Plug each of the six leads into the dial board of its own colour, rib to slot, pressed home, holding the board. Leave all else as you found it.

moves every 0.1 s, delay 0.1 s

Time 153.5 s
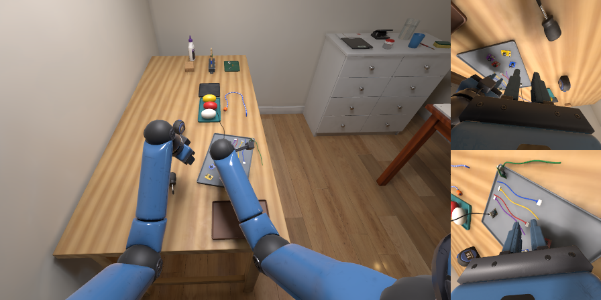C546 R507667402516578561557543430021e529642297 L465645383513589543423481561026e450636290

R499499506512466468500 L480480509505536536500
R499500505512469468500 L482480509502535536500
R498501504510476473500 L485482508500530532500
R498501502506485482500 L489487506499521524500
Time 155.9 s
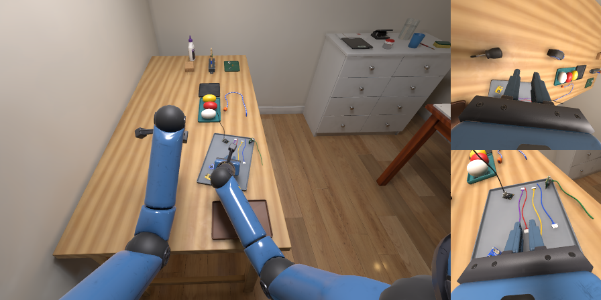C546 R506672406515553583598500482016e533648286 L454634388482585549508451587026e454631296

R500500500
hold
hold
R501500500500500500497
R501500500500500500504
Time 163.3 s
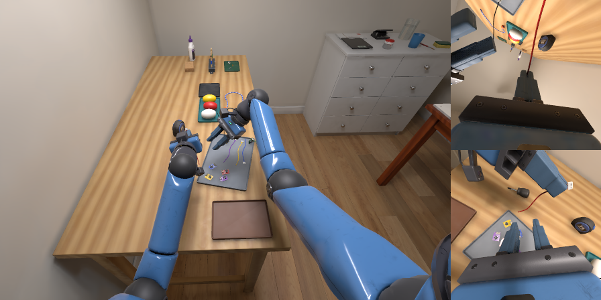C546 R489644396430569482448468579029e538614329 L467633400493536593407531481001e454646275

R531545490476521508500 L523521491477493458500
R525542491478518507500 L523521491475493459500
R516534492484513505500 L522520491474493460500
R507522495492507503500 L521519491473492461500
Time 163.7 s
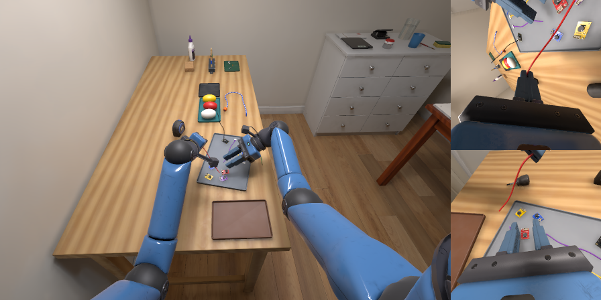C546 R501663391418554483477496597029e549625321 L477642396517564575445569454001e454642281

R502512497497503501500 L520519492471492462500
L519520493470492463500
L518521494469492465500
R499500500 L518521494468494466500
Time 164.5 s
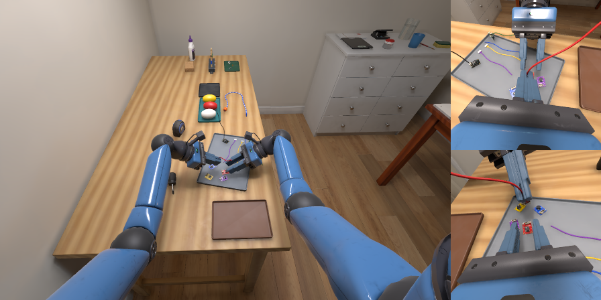C546 R502668390416552485482500598029e551627320 L494660390578559521516513402001e446630297

L503504498491499492500
hold
hold
hold
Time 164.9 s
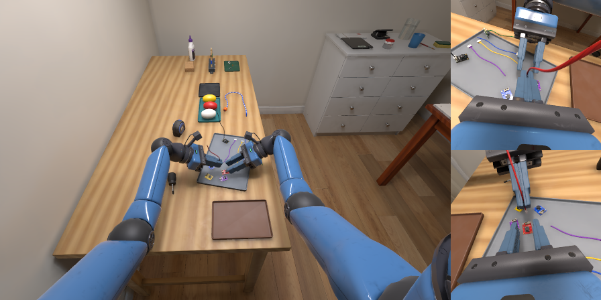C546 R502668390416552485482500598029e551627320 L495662390584553515518500402001e445626301

hold
R499504500
R499507500500500501500
R498508500
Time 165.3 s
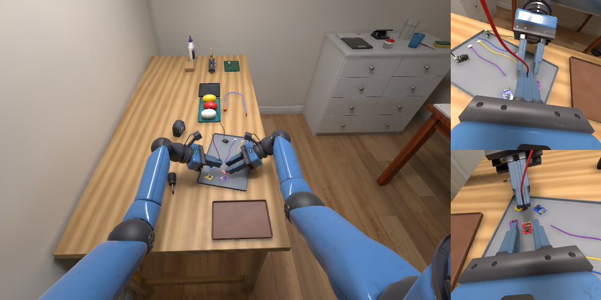C546 R502669390416552484482500598029e551627320 L495662390584553516518500402001e445626301

R498507500
R499505499
R500503499
hold
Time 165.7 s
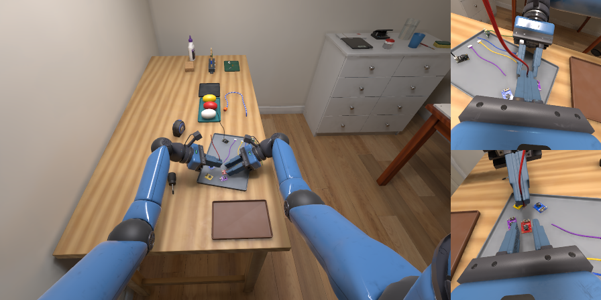C546 R501672390416551484482500598029e550626321 L495662390583553516518501402001e445626301

hold
R500499500500500500470
hold
hold
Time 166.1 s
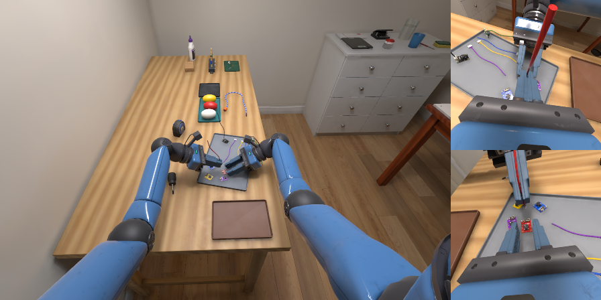C546 R501672390416551484482500598029e550626321 L495662390583553516518501402001e445626301

hold
hold
hold
L501500500
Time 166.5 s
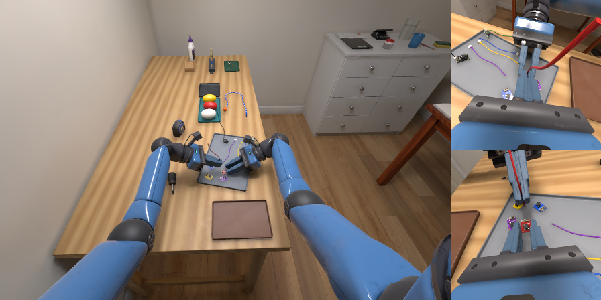C546 R501672390416551484482500598020e550626321 L495662390583553516518501402001e445626301

L503503500
L506506500
L508508500
L509510500
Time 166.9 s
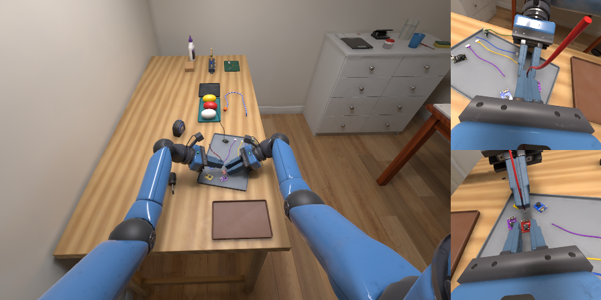C546 R501672390416551484482500598020e550626321 L497664390584553516518500402001e445626301

L506508500
L502504500
L500501500
hold
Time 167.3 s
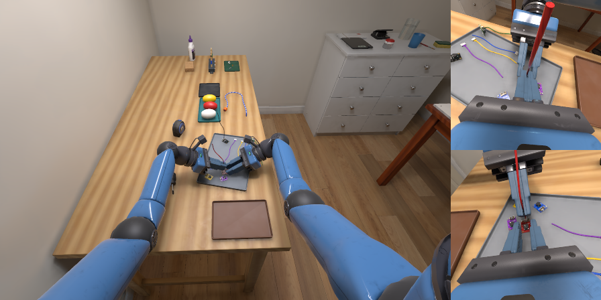C546 R501672390416551484482500598020e550626321 L499667390583553516518501402001e447625302

L500500499
hold
R500500500500500500510
R500500500500500500507
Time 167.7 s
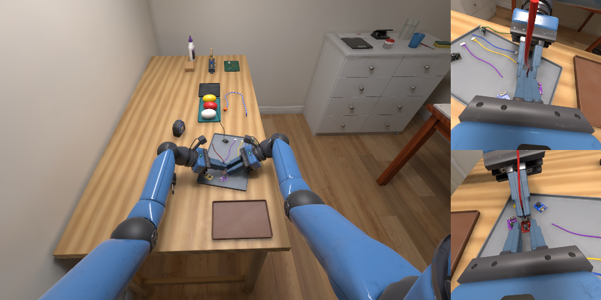C546 R501672390416551484482500598020e550626321 L499667390583553516518501402001e447625302

hold
hold
hold
hold
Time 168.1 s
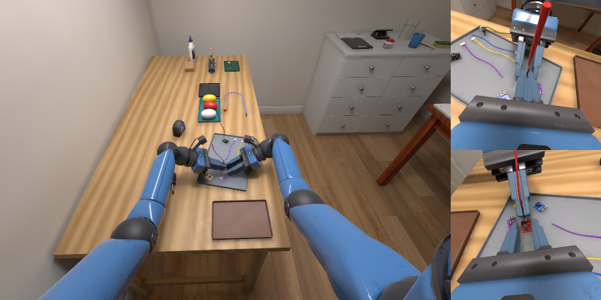C546 R501672390416551484482500598027e550625321 L499667390583553516518501402001e447625302

R500499499
R500498499 L500497500500499500500
R500496499 L501495500500498500500
R501494499500502500500 L501493499500496500500
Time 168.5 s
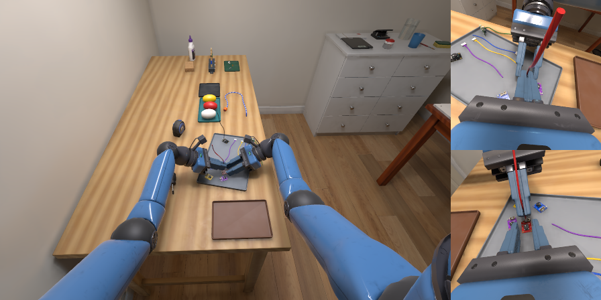C546 R501672390416551484482500598027e550626321 L499666390583553516519501402001e447626301

R501492498500504501500 L501490499500493500500
R500492497500509502500 L501489499500489500500
R500492496501515503500 L502489500501486500500
R500492496501518503500 L502490499501485500500
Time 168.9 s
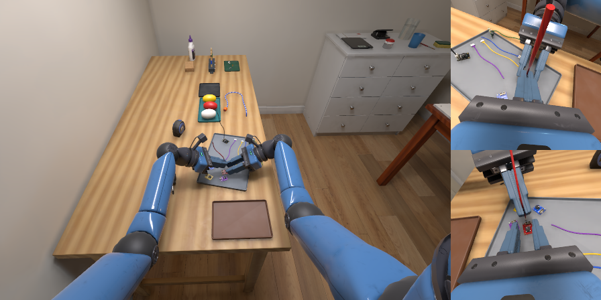C546 R502669389414550494492500600027e551632315 L499662390580553527532501405001e447632295

R500492496501518504500 L502490499500484500500
R500493497501518504500 L501492500500484500500
R500495498501519504500 L500494501501484500500
R500497498502519504500 L500496501501484500500
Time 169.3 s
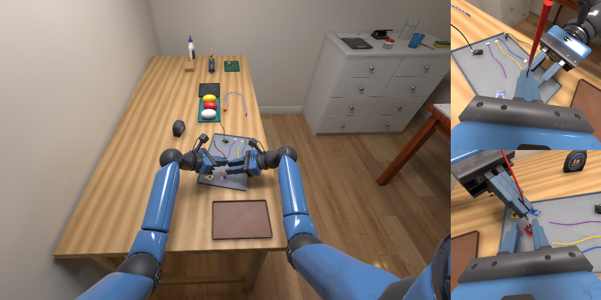C546 R502666388413546519521498598027e551644299 L500658390571553546554501416001e449640286

R500498498502518504500 L500497500501484500500
R499499498501518504500 L500498500500484500500
R499499499501518504500 L500499500500485500500
R499499499501518504500 L500499500501487500500
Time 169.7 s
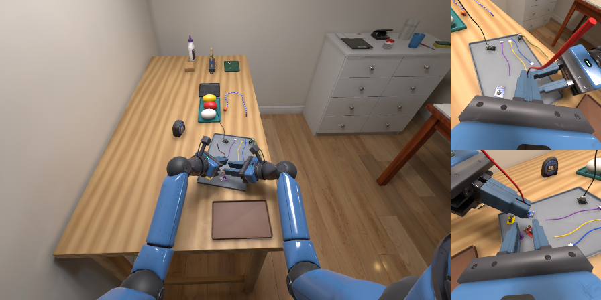C546 R501665387420540544547498588027e550651284 L500657390558553562573502431001e452644278

R499500499501519504500 L500500500501489500500
R499501499502519503500 L500499500500493500500
R499500499502517503500 L500500500500496500500
R499500499501510502500
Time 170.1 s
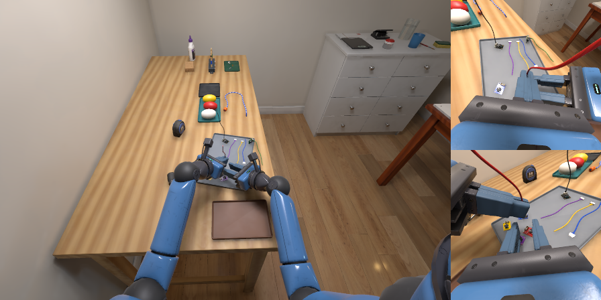C546 R501665387433535566570500571027e548655271 L500657390548552570582502442001e453646274

hold
R500500500500501500500
hold
hold
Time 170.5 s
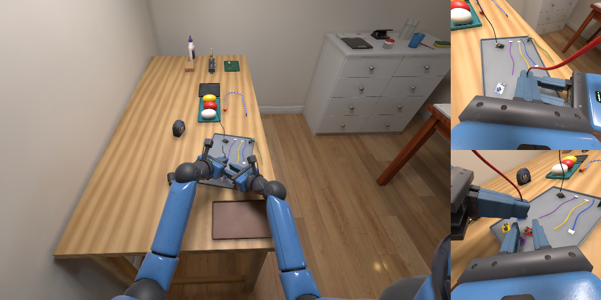C546 R501665387437534570574500567027e548655267 L500657390548552571582502443001e454646273

hold
hold
hold
hold
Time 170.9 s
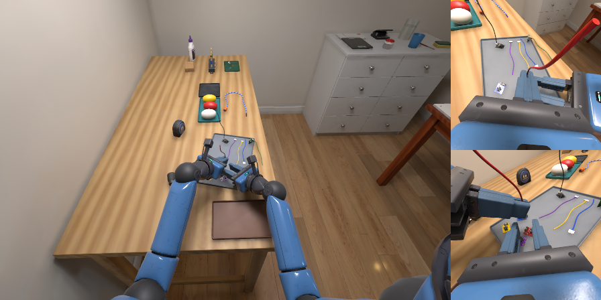C546 R501665387437534570574500567027e548655267 L500657390548552571582502443001e454646274

R501500501499493499500
R501500501499485497500
R501499501499482497500
R501500501499481497500
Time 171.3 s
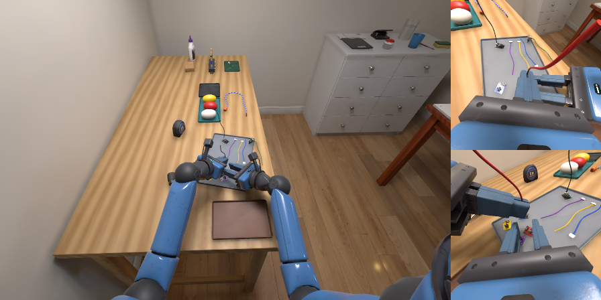C546 R501665387429537560564499577027e548655271 L500657390548552571582502443001e454646274

R501501501499481496500
R500501501499482496500
R500501501499482497500
R501502502498481497500
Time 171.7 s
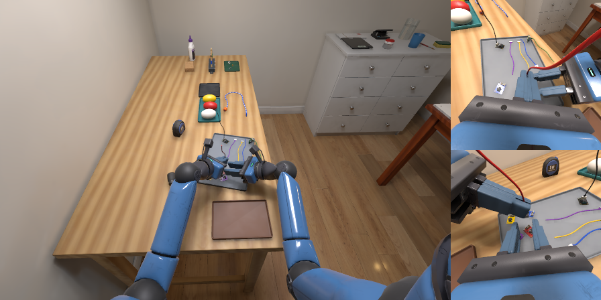C546 R501666387417541537540498592027e550651284 L500657390548552571582502443001e454646274

R501504502498481496500
R500505502499482496500
R500506503499482496500
R500506503499482496500
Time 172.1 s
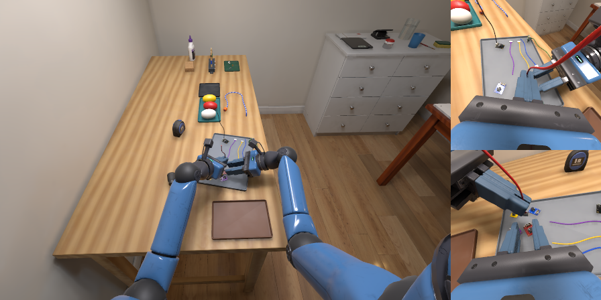C546 R502668388412546512512498599027e551643299 L500657390548552571582502443001e454646274

R500506503499482496500
R500507503499483496500
R499506502499488497500
R499505501499493498500
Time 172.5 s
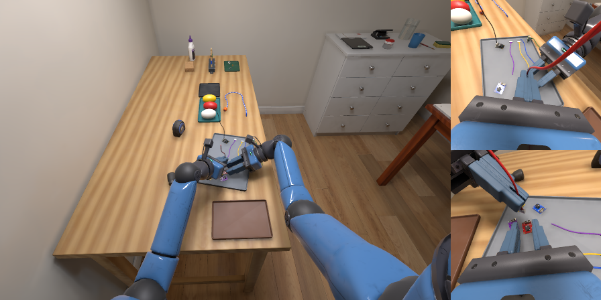C546 R502671390415551488486500599027e551631316 L500657390548552571582502443001e454646274

R500504500
R500502500 L500499499
R500501500
hold
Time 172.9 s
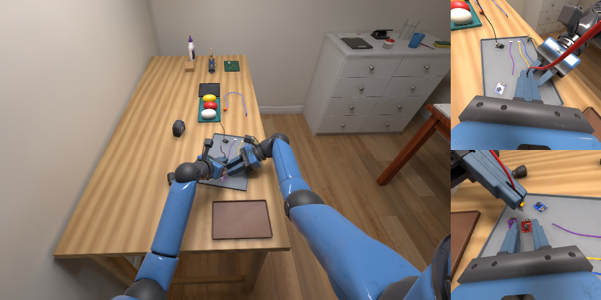C546 R501672390416551484482501598027e550625321 L500657390548552571582502443001e454646274

hold
R500500500500500500472
hold
hold
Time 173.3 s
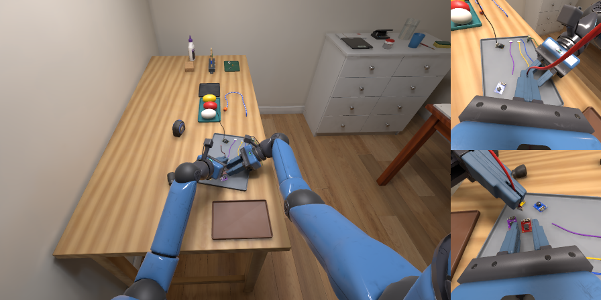C546 R501672390416551484482501598027e550625321 L500657390548552571582502443001e454647274

hold
hold
hold
R501499500 L500500500
R502498500500502500500
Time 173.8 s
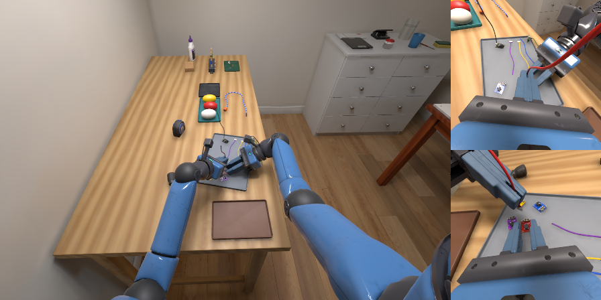C546 R501672390416551484482501598020e550625321 L500657390548552571582502443001e454646274

R504497501500506500500 L501502501500501500500
R505498501500512500500 L502504501500502500500
R506499501500516500500 L502505502500502500500
R507499501500518501500 L503506503500502500500
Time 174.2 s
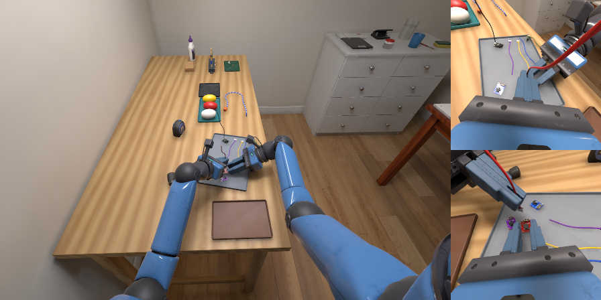C546 R503671391415552495495501600020e551631315 L500658391549552570581502441001e454646274

R507499501501519501500 L503508504500502500500
R506499500501519500500 L504510504500502500500
R504500500500519500500 L504509504500502500500
R502500500500519501500 L504509504500502500500
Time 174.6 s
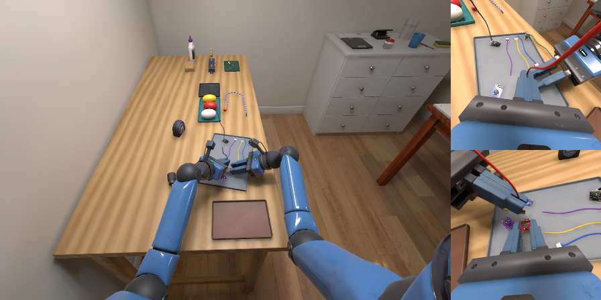C546 R506671391417552520524500597020e552643301 L502662393551552568579502439001e454645276

R501501499500517501500 L503508503500502500500
R501501499500514500500 L503507503
R501501500500509500500 L502505502500501500500
R500502500 L502503501
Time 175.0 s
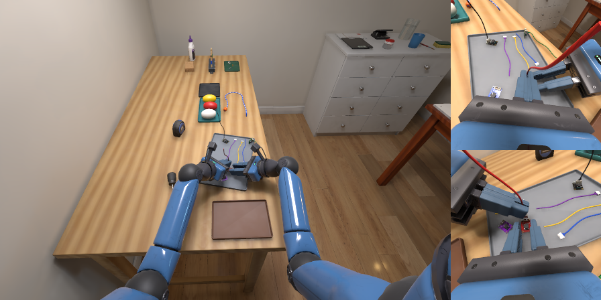C546 R507672391424551539546500589020e551649289 L503666394553552567578502437001e454644278

L501502501
hold
R500500500
hold
